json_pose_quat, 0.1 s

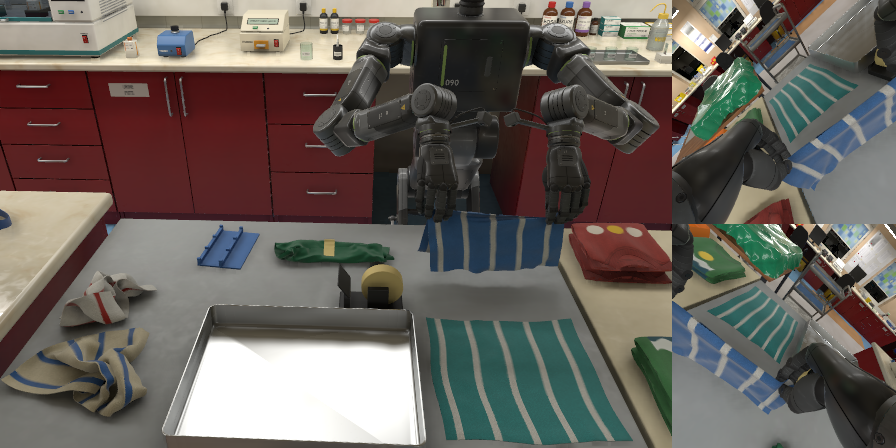R 594 -113 955, 1 0 -100, 100 6 1, 0, tips 11 46 121, 23 51 124, 4 57 125, -12 50 122, -28 52 109. L 593 102 955, 1 0 -100, -100 6 -1, 0, tips 15 -44 122, 18 -58 125, 4 -55 124, -12 -53 122, -28 -55 110. Base. Camera 1604 -273 1520, -86 -5 -51, -5 100 0
{"right": {"position": [0.594, -0.113, 0.955], "rotation": [0.002, 0.684, 0.730, 0.002], "gripper": 0.000, "thumb": [0.011, 0.046, 0.121], "index": [0.023, 0.051, 0.124], "middle": [0.004, 0.057, 0.125], "ring": [-0.012, 0.050, 0.122], "little": [-0.028, 0.052, 0.109]}, "left": {"position": [0.593, 0.102, 0.955], "rotation": [0.006, -0.686, 0.728, -0.004], "gripper": 0.000, "thumb": [0.015, -0.044, 0.122], "index": [0.018, -0.058, 0.125], "middle": [0.004, -0.055, 0.124], "ring": [-0.012, -0.053, 0.122], "little": [-0.028, -0.055, 0.110]}, "base": [0.000, 0.000, 0.000]}

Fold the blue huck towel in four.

{"right": {"position": [0.579, -0.115, 0.955], "thumb": [0.020, 0.074, 0.105], "index": [0.020, 0.036, 0.116], "middle": [0.005, 0.046, 0.120]}, "left": {"position": [0.578, 0.101, 0.955], "rotation": [0.006, -0.687, 0.727, -0.004], "thumb": [0.019, -0.072, 0.106], "index": [0.020, -0.039, 0.116], "middle": [0.004, -0.048, 0.120], "little": [-0.028, -0.056, 0.110]}}
